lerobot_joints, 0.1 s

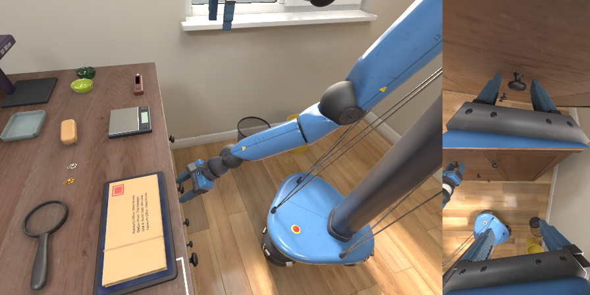R joints -25 51 66 2 -115 150, 635 54 1140, 4 5 -100, 83 -56 0, 94. L joints 24 14 40 -59 -13 -103, 538 467 737, 58 47 -67, 70 -70 11, 62. Torso joints 781. Camera 253 755 1374, 30 -61 -73, -87 -48 4
{"right_j1.pos": -25.3, "right_j2.pos": 51.4, "right_j3.pos": 66.4, "right_j4.pos": 1.9, "right_j5.pos": -114.6, "right_j6.pos": 149.9, "right_grip.pos": 100, "left_j1.pos": 23.9, "left_j2.pos": 14.2, "left_j3.pos": 39.8, "left_j4.pos": -59.3, "left_j5.pos": -13.4, "left_j6.pos": -102.6, "left_grip.pos": 66, "t1.pos": 781.0}

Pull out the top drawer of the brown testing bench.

{"right_j1.pos": -25.3, "right_j2.pos": 51.4, "right_j3.pos": 66.5, "right_j4.pos": 1.9, "right_j5.pos": -114.6, "right_j6.pos": 149.9, "right_grip.pos": 100, "left_j1.pos": 23.9, "left_j2.pos": 14.1, "left_j3.pos": 40.2, "left_j4.pos": -58.5, "left_j5.pos": -13.5, "left_j6.pos": -103.5, "left_grip.pos": 23, "t1.pos": 781.0}
